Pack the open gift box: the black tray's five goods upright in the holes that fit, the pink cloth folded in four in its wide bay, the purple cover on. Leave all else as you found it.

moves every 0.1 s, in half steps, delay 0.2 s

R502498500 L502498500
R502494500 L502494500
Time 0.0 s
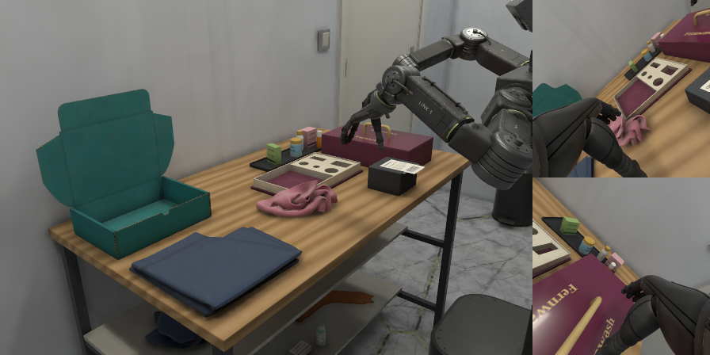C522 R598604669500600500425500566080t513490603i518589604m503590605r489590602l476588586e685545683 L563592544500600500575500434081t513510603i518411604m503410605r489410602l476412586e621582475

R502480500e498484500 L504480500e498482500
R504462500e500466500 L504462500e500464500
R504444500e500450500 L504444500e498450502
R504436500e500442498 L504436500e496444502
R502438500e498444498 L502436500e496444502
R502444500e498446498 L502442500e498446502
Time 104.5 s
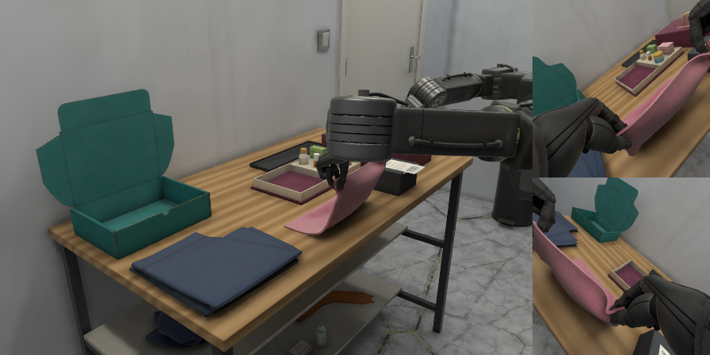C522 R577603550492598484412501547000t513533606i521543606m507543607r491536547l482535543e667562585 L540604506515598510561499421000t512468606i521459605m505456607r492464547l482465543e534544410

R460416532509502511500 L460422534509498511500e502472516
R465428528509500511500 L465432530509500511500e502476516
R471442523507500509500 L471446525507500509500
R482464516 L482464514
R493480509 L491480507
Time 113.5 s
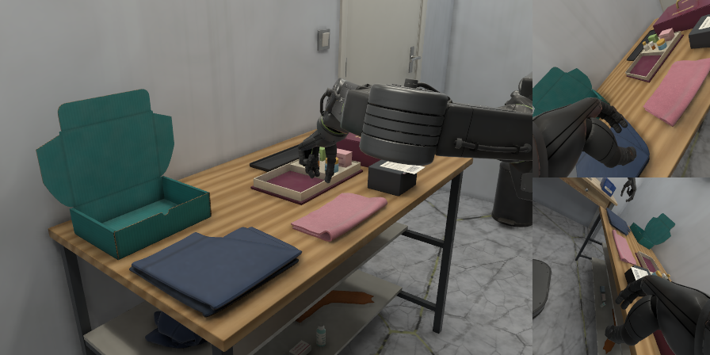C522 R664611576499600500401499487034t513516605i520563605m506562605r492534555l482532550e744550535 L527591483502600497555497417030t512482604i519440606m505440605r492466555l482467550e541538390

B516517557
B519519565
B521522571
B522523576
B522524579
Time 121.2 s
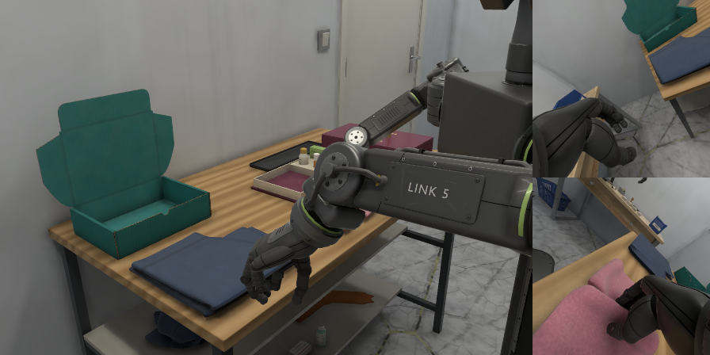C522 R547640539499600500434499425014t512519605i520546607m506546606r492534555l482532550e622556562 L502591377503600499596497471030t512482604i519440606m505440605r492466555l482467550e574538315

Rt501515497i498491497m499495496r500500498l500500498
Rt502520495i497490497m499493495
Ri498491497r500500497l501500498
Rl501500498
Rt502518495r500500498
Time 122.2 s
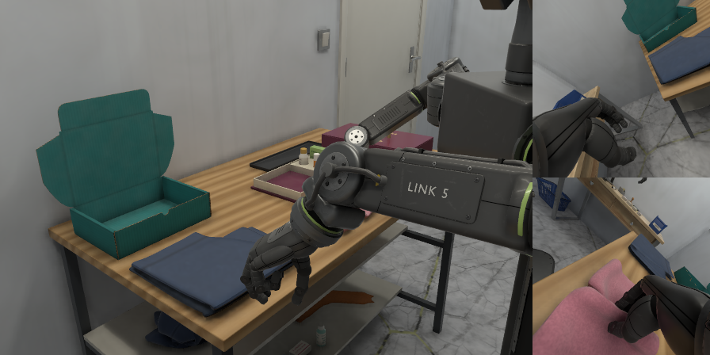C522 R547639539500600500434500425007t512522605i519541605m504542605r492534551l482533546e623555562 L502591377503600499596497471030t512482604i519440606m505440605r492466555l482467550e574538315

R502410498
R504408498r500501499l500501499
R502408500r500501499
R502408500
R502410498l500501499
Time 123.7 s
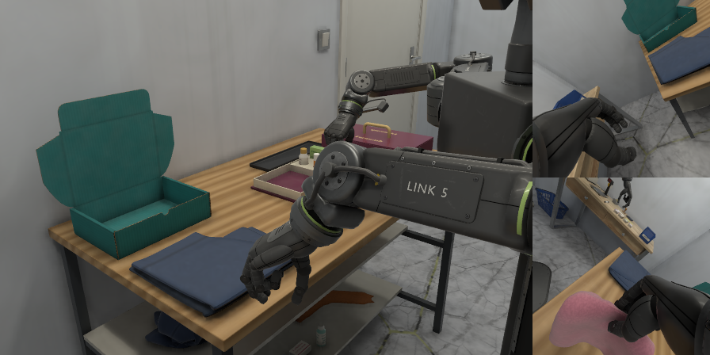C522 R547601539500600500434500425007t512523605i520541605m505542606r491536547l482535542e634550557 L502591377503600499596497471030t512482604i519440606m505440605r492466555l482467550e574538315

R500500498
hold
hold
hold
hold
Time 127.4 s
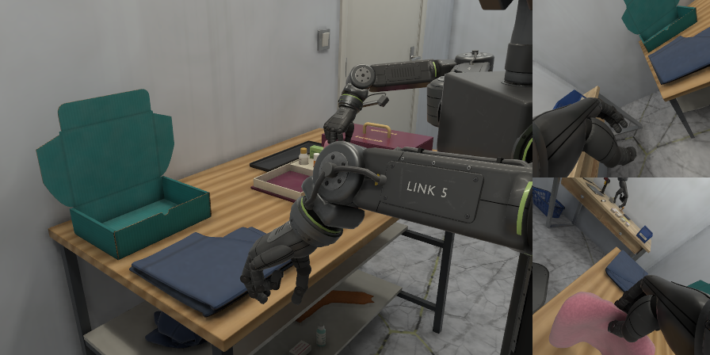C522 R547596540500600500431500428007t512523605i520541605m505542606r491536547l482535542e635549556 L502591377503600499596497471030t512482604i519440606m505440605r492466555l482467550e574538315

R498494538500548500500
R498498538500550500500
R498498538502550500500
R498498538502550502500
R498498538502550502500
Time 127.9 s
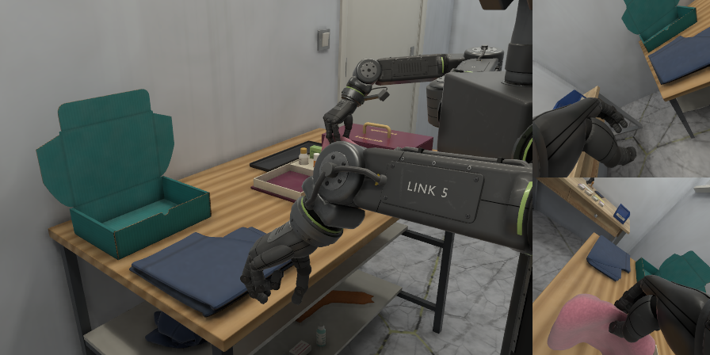C522 R546593548500600499411500454006t510523605i520541605m505543606r491536547l482535542e639546553 L502591377503600499596497471030t512482604i519440606m505440605r492466555l482467550e574538315

R498498538500550500500e507476491
R496500538500550500500
R496500538500550498500m499491495
R496500538500550498500
R498498538500550498500
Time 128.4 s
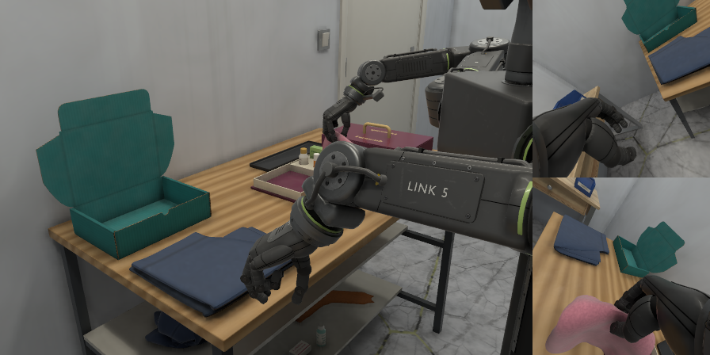C522 R545593556500600499401500489006t508523604i520540605m505543606r491536547l482535542e641540551 L502591377503600499596497471030t512482604i519440606m505440605r492466555l482467550e574538315

R498498538500550498500
R498498538498550496500t506518495i498492497
R496498538498550496500
R496498538498550496500t507519495e477488510
R496498540500550496500m498490495
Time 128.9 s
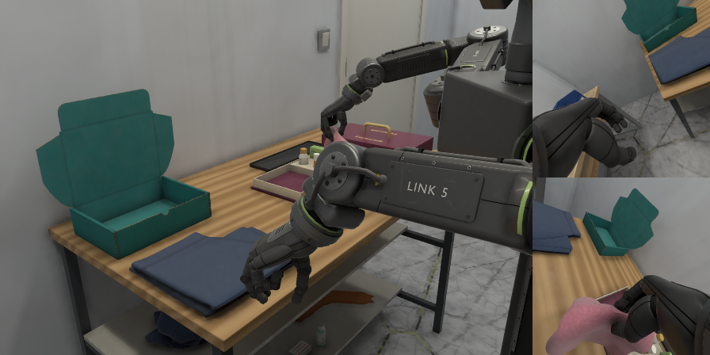C522 R544593564502600498403502525005t507523604i520539605m506543606r491536547l482535542e638533551 L502591377503600499596497471030t512482604i519440606m505440605r492466555l482467550e574538315

R496500538500548496500
R494512538500546496500t508520495m499489495
R490526537498540496500
R484544535498526496500
R477558530498514496500
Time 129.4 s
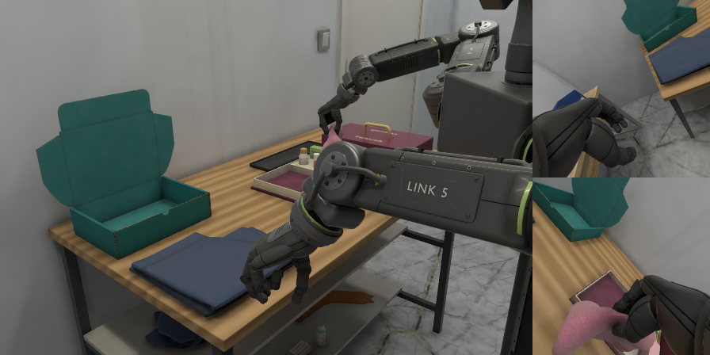C522 R543594572504600496418506556004t505523604i521538604m502542606r491536547l482535542e633531553 L502591377503600499596497471030t512482604i519440606m505440605r492466555l482467550e574538315

R468560533496506496500
R460556536496502496500
R455548542494500495500
R451544543495500493500
R451544545495500493500
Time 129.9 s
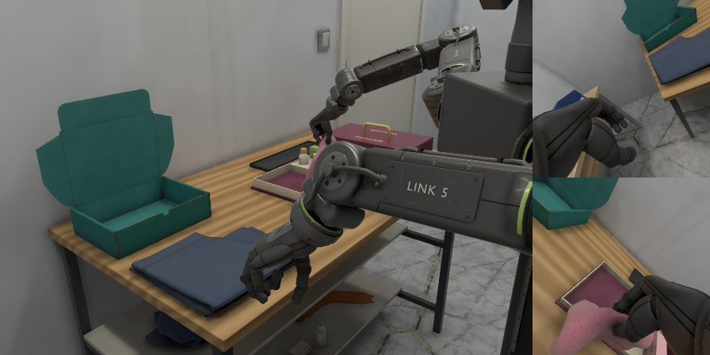C522 R537605579507599493425510566004t504522604i521537604m502542606r491536547l482535542e623535559 L502591377503600499596497471030t512482604i519440606m505440605r492466555l482467550e574538315

R451544545497500494500
R451548543497500494500
R453550541496500496500
R456552538496500496500
R458552538
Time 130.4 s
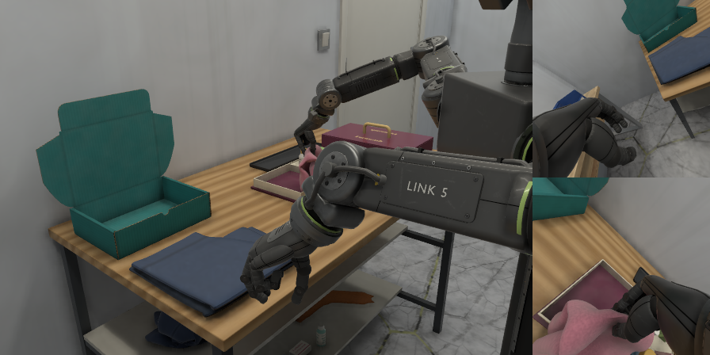C522 R527615589512599489426517565004t504522604i521537604m502541606r491536547l482535542e609542565 L502591377503600499596497471030t512482604i519440606m505440605r492466555l482467550e574538315

R458550536498500498500
R458548536
R460544534
R460542534
R464540532
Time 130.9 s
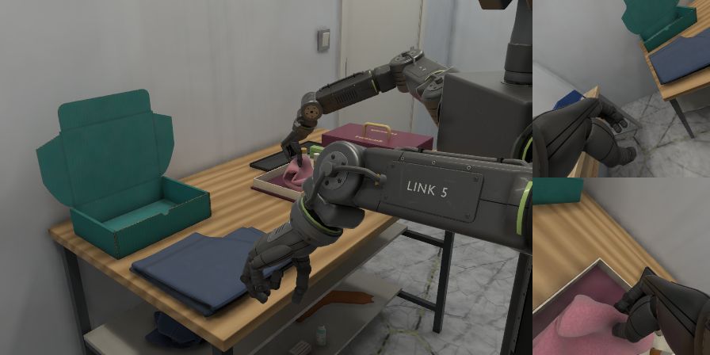C522 R518626597515598486427521565004t504522604i521537604m502541606r491536547l482535542e595550567 L502591377503600499596497471030t512482604i519440606m505440605r492466555l482467550e574538315

R467534529
R478524520
R487512511
hold
hold
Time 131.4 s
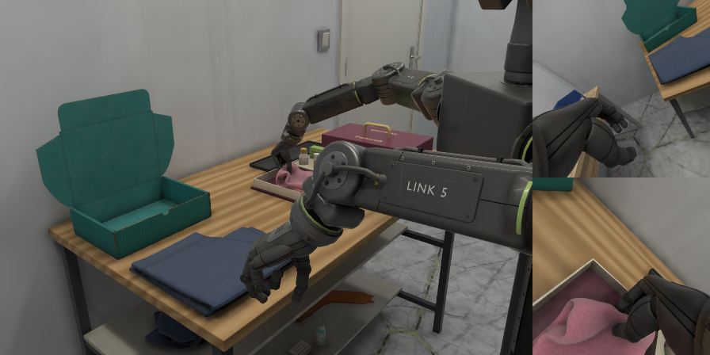C522 R510634603515598485427521565004t504522604i521537604m502541606r491536547l482535542e584558566 L502591377503600499596497471030t512482604i519440606m505440605r492466555l482467550e574538315

hold
hold
hold
Rt509516497i499500500m503496497r500500501l500500501
Rt508507499i500510502m503506499r500499503l501498505
Rt508500500i500518501m501514499r500498507l500499505
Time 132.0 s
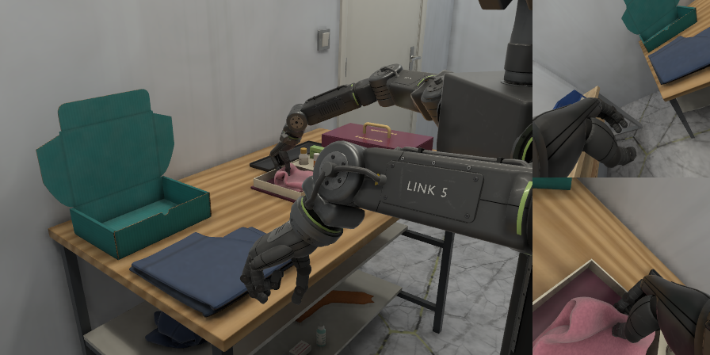C522 R510635604515598486427520565005t504522604i521537604m502541606r491536547l482535543e583559566 L502591377503600499596497471030t512482604i519440606m505440605r492466555l482467550e574538315

Rt507498500i500518501m500514499r500499504l501498505
Rt505497500i499515498m500511499l500499503
Ri499506499m501504500r500500502
Rt500499500i499500499l500500501
Rt499500500i500498500
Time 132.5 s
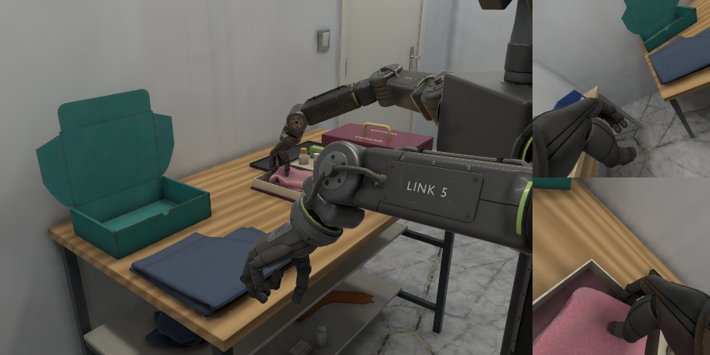C522 R510635604515598486427520565024t513521604i520559605m505557605r491534553l482533549e583559566 L502591377503600499596497471030t512482604i519440606m505440605r492466555l482467550e574538315

Rr500500501
Rr500500501
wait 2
R504470498
R506442497m500500501
R508416497
R516404498500504500500m500499500
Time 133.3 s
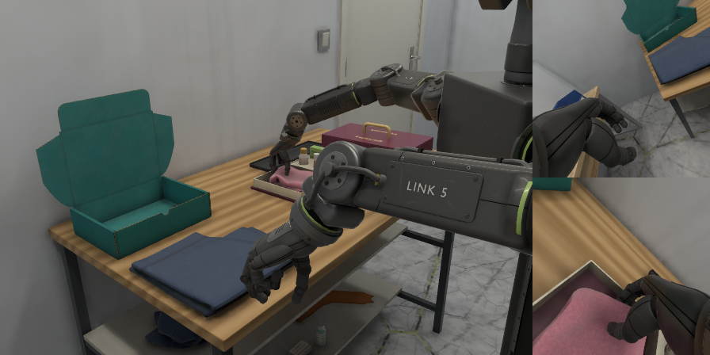C522 R510633604515598486427520565024t513521604i520557605m506558605r491534555l482533550e584558566 L502591377503600499596497471030t512482604i519440606m505440605r492466555l482467550e574538315

R531396509502512500500
R552396524502522498500
R572400540504534498500
R587404552506542501500e564470499
R595406556506546501500
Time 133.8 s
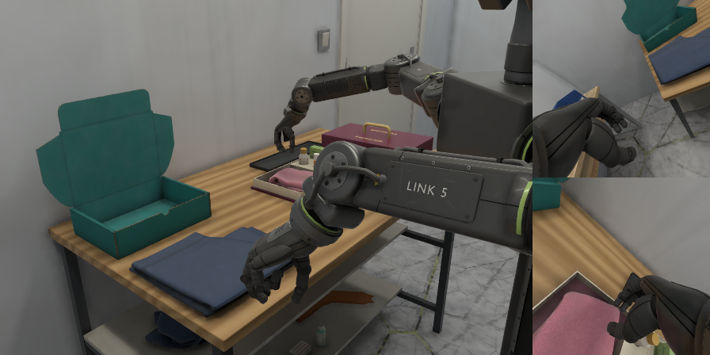C522 R515613606514598486432519571023t513521604i520557605m506557605r491534555l482533550e592551567 L502591377503600499596497471030t512482604i519440606m505440605r492466555l482467550e574538315

R595410556506546501500
R585422551506542499500
R570436542504536498500
R546458525
hold
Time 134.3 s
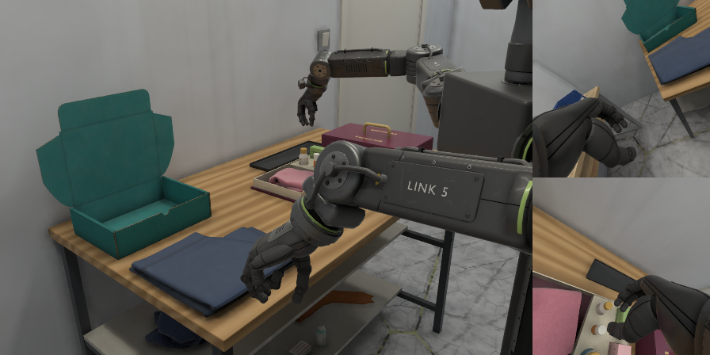C522 R533595617509599487457516589023t513521604i520557605m506557605r491534555l482533550e605545566 L502591377503600499596497471030t512482604i519440606m505440605r492466555l482467550e574538315

R510492503
R504498500500502500500
hold
hold
hold
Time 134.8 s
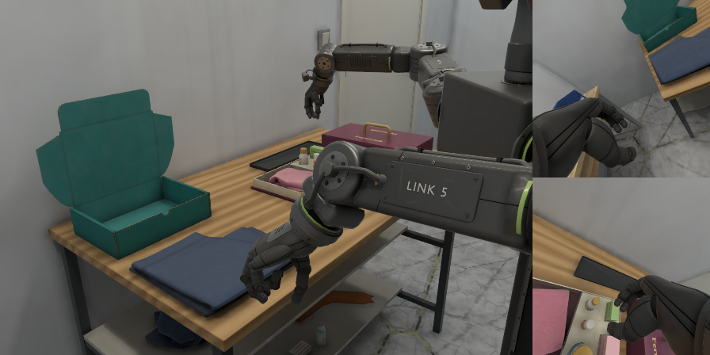C522 R537591620509599487464515592023t513521604i520557605m506557605r491534555l482533550e608544565 L502591377503600499596497471030t512482604i519440606m505440605r492466555l482467550e574538315

Rt500499500i500501501
Rt500493501i500509502m500505501r500499504l501500501
Rt500482502i499520502m499516502r500501522l501498512
Rt500474500i498524500m498525501r498523543l499508532
Rt500476497i498521496m498523499r497551540l495535539
Rm499517498r497550522l493552523
Rr501529504l496542504
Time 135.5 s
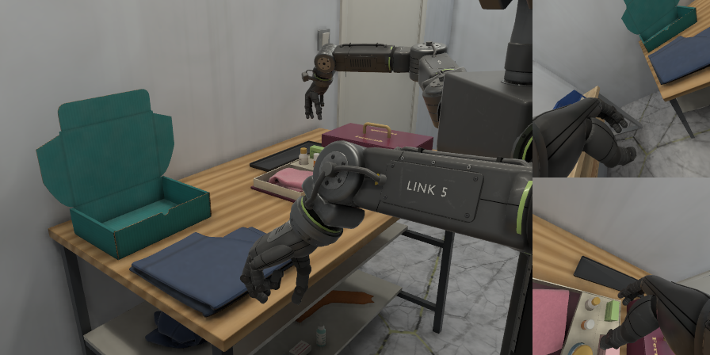C522 R537591620508599487464515592067t512499606i519581607m504577607r490544591l482534575e607544565 L502591377503600499596497471030t512482604i519440606m505440605r492466555l482467550e574538315

Rr501513498l499521495
Rr501507499l500508496
R508498501502502500500t500509502i500498500m500497500r500498499l500493503
R525500513502512500500t500515502i500493500m500491500r500490500l500494503
R548504525504522500500t500516501i500491500m500489500r500489500
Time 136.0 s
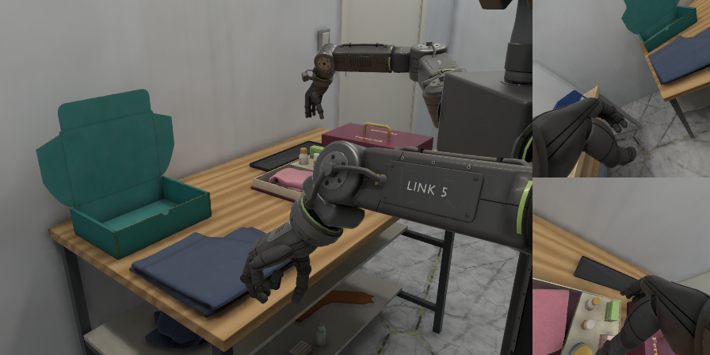C522 R537591620508599487464515592080t512490603i518585605m504589606r490589602l477585587e607544565 L502591377503600499596497471030t512482604i519440606m505440605r492466555l482467550e574538315

R570506540506534501500t500511500m500489500r500488500l501494502
R585508549506542501500t500509500i500493499m500489500r500489500l500489501
R595510556508546501500i500491500m500488500r500489500l500492501
R597510557508548501500t500505500i500490500m500489500r500495500
R597510557508548499500i500496500m500495500r500496500l500497500
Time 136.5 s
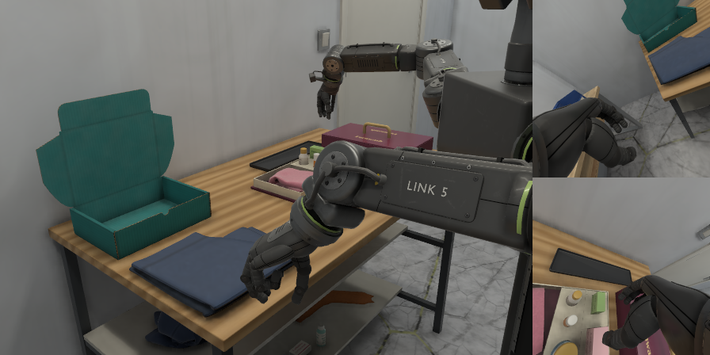C522 R548593627506599488483512598050t513510605i518572606m504572606r490570602l477570592e611542564 L502591377503600499596497471030t512482604i519440606m505440605r492466555l482467550e574538315

R597508557506548499500t500503500i500496500m500497500
R597508557506548499500t500502499i500497499m500498499r500498500
R597508557508548501500t500499500i500498500m500499500l500500499
R599508557508548501500t500501500l500499500
R599506557508548499500
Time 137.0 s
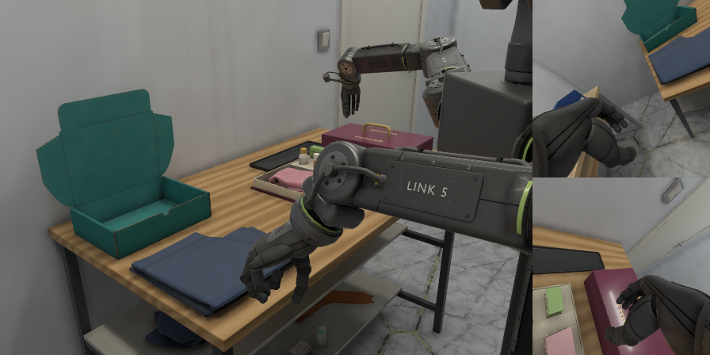C522 R568595639502600492518508598036t513514604i518563605m504564605r490565602l477566592e614541564 L502591377503600499596497471030t512482604i519440606m505440605r492466555l482467550e574538315

R597506555508548499500
R595506554508548499500
R593506556508548499500
R587512552508544499500
R566526537506532499500
